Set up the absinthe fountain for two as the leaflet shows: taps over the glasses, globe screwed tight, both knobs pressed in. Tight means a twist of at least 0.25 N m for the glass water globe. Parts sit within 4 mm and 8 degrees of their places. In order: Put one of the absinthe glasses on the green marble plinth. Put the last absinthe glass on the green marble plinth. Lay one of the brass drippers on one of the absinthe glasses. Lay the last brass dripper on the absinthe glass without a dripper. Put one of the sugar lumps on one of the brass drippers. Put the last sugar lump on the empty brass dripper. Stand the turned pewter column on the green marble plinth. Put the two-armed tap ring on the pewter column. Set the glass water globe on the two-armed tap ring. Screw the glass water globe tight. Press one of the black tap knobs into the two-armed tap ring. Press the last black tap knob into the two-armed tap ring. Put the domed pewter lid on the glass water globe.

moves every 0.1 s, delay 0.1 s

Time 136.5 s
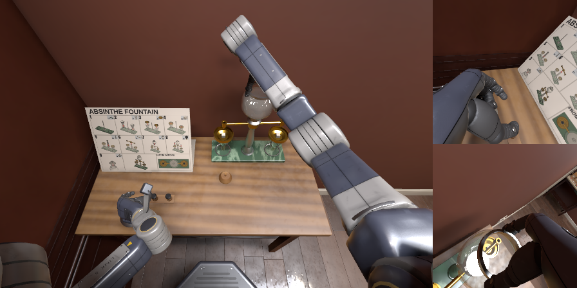C554 R539612392500600501594499534086t517497625i524599626m507597626r490542557l478541552e554586317 L435665321501571570600500499026t515482624i515425626m506456574r490460566l478461560e414622224 E500554

R500499495499521499500t500499500i500502500m500501500r500499501l500499501
R499499495499510500500t500498500i500502499m500503500
R499499495t499497500m500504500
hold
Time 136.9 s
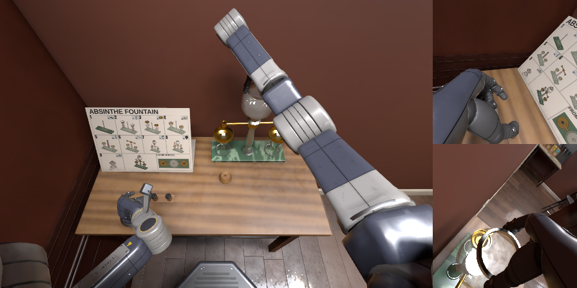C554 R539612392501600500600499508090t517495625i525600626m507600626r490541558l478540552e544576319 L435665321501571571600500499026t515482624i515425626m506456574r490460566l478461560e415622224 E500554

Rt500499500
hold
hold
hold
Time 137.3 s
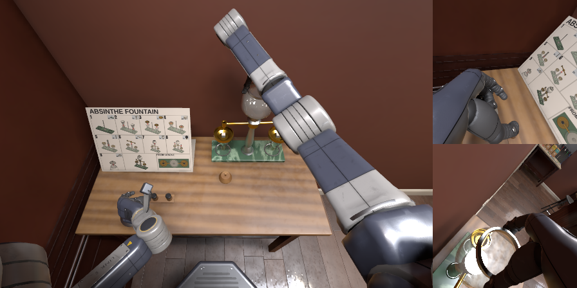C554 R539612392501600500600499508093t516493625i524601625m507601626r490541558l478540553e544576320 L435665322501571570600500499026t515482624i515425626m506456574r490460566l478461560e415622225 E500554

R502499498
hold
Rt500499500i500501500m499503500r500500501l501500501
Rt499497499i499502500r500500502l501499504
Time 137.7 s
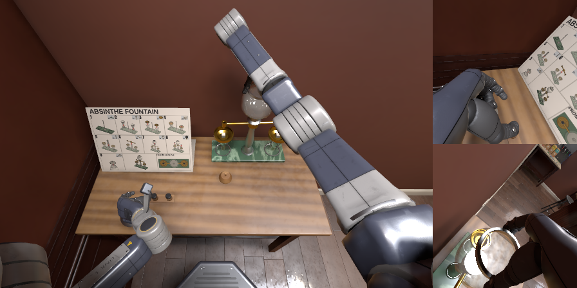C554 R539612392501600500600499508093t516493625i524601625m507601626r490541558l478540553e544576320 L435665322501571570600500499026t515482624i515425626m506456574r490460566l478461560e415622225 E500554

Rt499497499m499503500r500501504
R501499499501496500500t499497499i499501500r500500504l500500503
R500499500501488500500i500501500r500500504l500500503
R501500500500476500500r500500502l500500502
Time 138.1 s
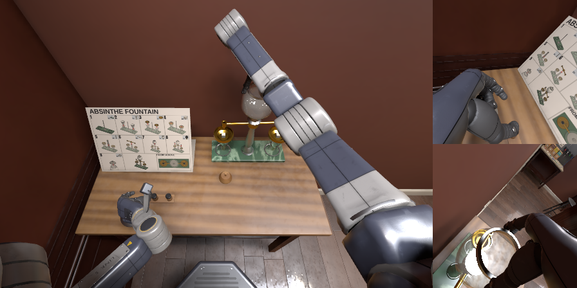C554 R539612392501600501599499513096t515490624i523603625m506605626r490541562l478540557e545577319 L435665322501571570600500499026t515482624i515425626m506456574r490460566l478461560e415622225 E500554

R501499499500464500500r500500502l500500502e535527492
R502500498500456500500r500500502
R502500498499451500500
R501499499499448501500l501499501e540521483
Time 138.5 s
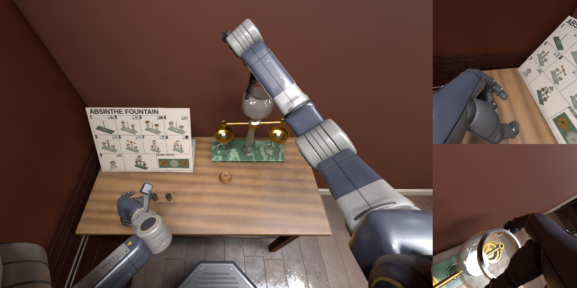C554 R539612392501600500576499565096t515489624i524604625m506605626r490541565l478540559e559589316 L435665322501571570600500499026t515482624i515425626m506456574r490460566l478461560e415622225 E500554

R500499499500447501500
R500499499500447500500
R500499499500447500500e527504488
R500499499500446501500
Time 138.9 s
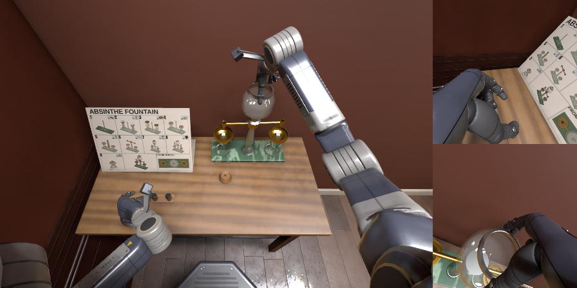C554 R539612392501600500504500600096t515489624i524604625m506605626r490541566l479539560e574597308 L435665322501571570600500499026t515482624i515425626m506456574r490460566l478461560e414622225 E500554

R501498499500446501500
R501499500500447501500
R500499500500447501500
R499498499500449501500t500508501i500493501m500495500
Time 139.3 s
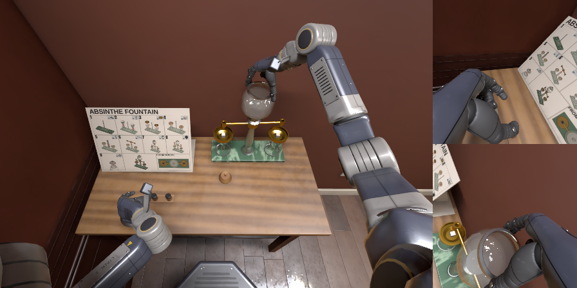C554 R539612393501600500430501571096t515489624i524604625m506605626r490541566l479539560e580593308 L435665322501571571600500499026t515482624i515425626m506456574r490460566l478461560e414622225 E500554

R499498499500456500500t500514501i500487501m500489500
R499499499500472500500i500488500m500489500
R500499498501501500500t499500500i500499500m500501500
R500498498501528500500t499507502i500501501m500502500r500500499l500500499
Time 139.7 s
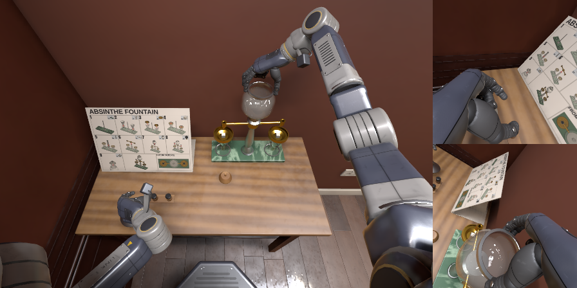C554 R539612392501600500404501527085t516496624i524595625m506596626r490541566l479539560e574580316 L435666321501571570600500499026t515482624i515425626m506456574r490460566l478461560e415622224 E500554

R501498498500543500500t500513502i499498501m500499500r500500497l500500497
R500499497500549501500t501516502i499495501m500495500l501500497e514527482
R499500498501551500500t502513501i499493501m500495500r500500497
R498499499500551500500t502512501i499491501m500493500r500500497l501501497
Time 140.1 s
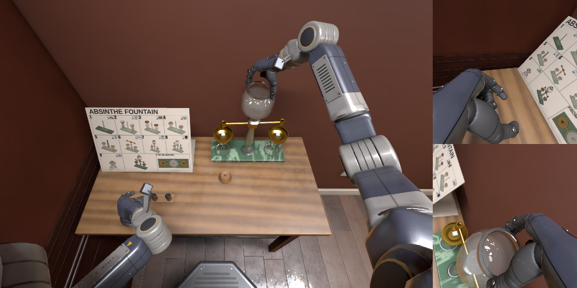C554 R539612392500600500440500580084t513500625i524598626m506598626r490541563l479539557e580592308 L435665322501571570600500499026t515482624i515425626m506456574r490460566l478461560e414622225 E500554

R498499500500552500500
R498499500501553500500r500500497l500500498
R499499499501554500500t502514501i500493501m500495500r500500497l500500498
R499499499500554499500e469487517
